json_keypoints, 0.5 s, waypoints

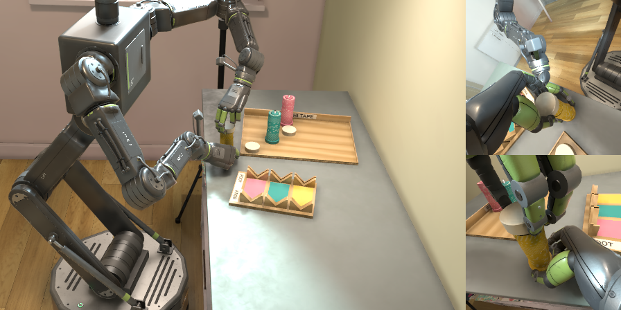R 364 91 13, -6 71 -70, 100 8 0, 28, tips 16 17 124, 16 77 125, 6 45 63, -10 43 56, -22 42 51. L 364 95 129, 0 0 -100, 32 95 0, 43, tips 15 -18 124, 24 -76 125, 6 -76 126, -10 -43 56, -22 -42 51. Base. Camera 646 -1457 1081, -14 82 -56, 98 20 5
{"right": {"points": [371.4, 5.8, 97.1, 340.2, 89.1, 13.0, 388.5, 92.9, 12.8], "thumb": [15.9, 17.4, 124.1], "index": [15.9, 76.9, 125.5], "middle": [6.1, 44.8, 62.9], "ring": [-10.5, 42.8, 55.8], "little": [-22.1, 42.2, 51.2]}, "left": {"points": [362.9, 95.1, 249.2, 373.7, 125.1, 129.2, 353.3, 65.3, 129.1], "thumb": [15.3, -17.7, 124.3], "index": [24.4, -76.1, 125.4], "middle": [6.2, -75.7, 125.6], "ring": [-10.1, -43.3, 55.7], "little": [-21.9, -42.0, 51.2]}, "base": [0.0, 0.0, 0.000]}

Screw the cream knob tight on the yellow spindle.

{"right": {"points": [371.9, 3.7, 96.0, 347.8, 88.5, 12.9, 381.6, 91.2, 12.8], "thumb": [18.7, 47.3, 116.2], "index": [18.7, 47.4, 117.2], "middle": [6.1, 44.8, 62.8], "ring": [-9.8, 42.4, 56.0], "little": [-21.4, 41.3, 51.9]}, "left": {"points": [362.3, 95.0, 249.7, 387.6, 99.4, 130.0, 339.7, 89.3, 129.5], "thumb": [17.4, -47.5, 116.2], "index": [21.8, -59.9, 122.2], "middle": [6.0, -60.9, 121.2], "ring": [-10.4, -42.7, 55.6], "little": [-21.0, -40.7, 52.5]}, "base": [0.1, 0.1, 0.000]}
